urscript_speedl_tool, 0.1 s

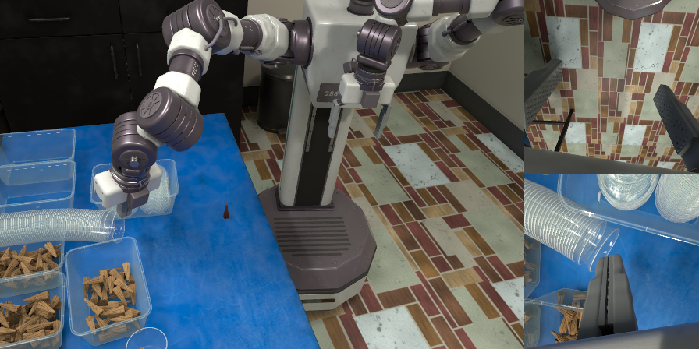R -226 651 609, -25 95 18, 75 7 66, 0. L 266 586 853, 0 100 0, 100 0 9, 104. Camera 723, 5 65 76, 100 -8 0

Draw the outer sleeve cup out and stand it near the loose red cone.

speedl(in_tool([0.004, -0.013, 0.007, -0.23, -0.21, 0.57]), a=5) # right
rq_move(254) # right
speedl(in_tool([0.000, 0.000, 0.000, 0.00, 0.00, 0.00]), a=5) # left
rq_move(0) # left
